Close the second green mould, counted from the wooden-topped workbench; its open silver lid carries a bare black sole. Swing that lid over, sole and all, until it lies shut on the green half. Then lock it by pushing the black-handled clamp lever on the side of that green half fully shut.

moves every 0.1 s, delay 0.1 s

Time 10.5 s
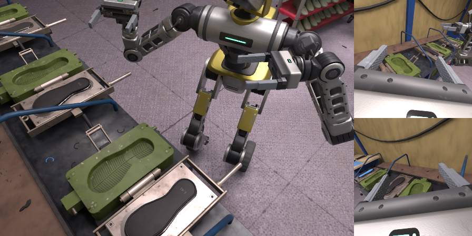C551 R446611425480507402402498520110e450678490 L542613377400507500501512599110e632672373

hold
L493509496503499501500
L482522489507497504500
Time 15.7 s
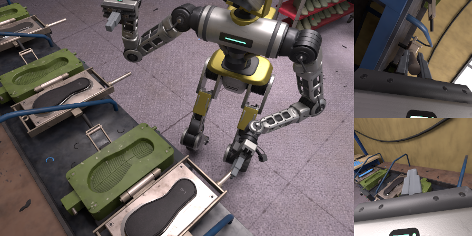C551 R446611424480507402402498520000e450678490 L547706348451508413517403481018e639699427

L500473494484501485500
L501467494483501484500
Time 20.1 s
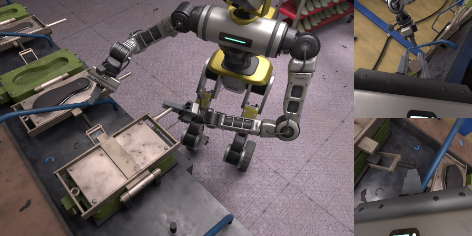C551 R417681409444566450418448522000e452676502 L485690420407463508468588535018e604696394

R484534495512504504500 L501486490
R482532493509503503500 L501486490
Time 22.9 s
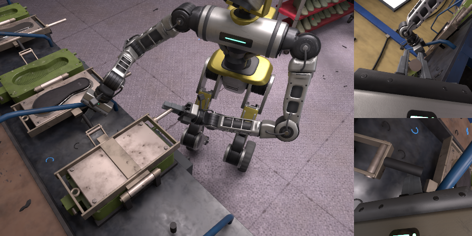C551 R406702405437571467423439516000e450677493 L485692420408462510468588535018e603696393

R509479488e489488489 L510508497501500499540
R513472483e487486485 L521513494501500500540
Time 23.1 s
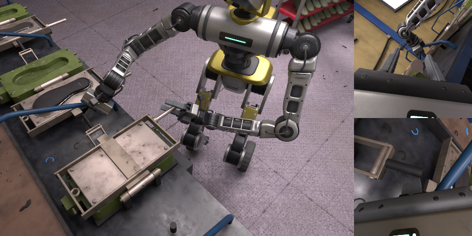C551 R407700404437571468422439516000e449676492 L486691420408462510467588535058e603696393

R518470478e487486478 L529513497500500500540
R521470474e487486472 L534510502500500499516
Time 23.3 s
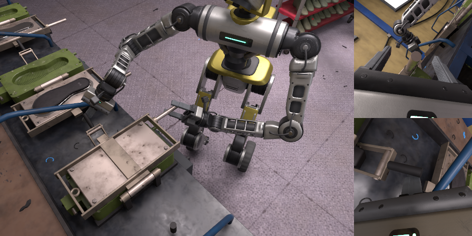C551 R410695401437571468423439517000e447673489 L491694418408461509467587535103e606695392

R523473472e490488469 L536507505
R523478471e493489468 L536506505
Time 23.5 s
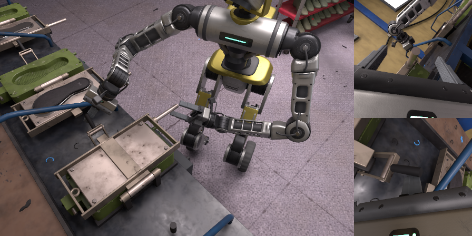C551 R414689396437571468423439517000e444670484 L499696419408462509468588536110e613694391

R523483472e495489469 L529503504
R520487474e496489473 L520502502
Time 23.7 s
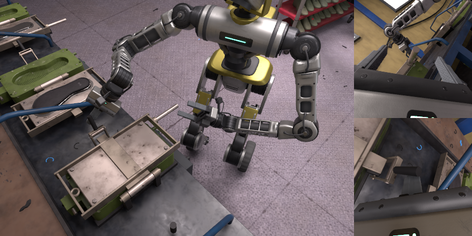C551 R419686391437571469423439516000e442668477 L507697420408462509468588535110e619693391

R513491482e498493482 L509500501
R506494490
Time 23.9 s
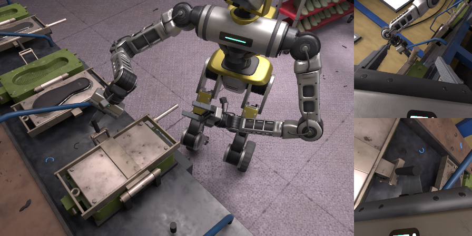C551 R423684387437571469423438516000e441666472 L510697420408462509468588535110e623692391

L500500500
hold
R503495493
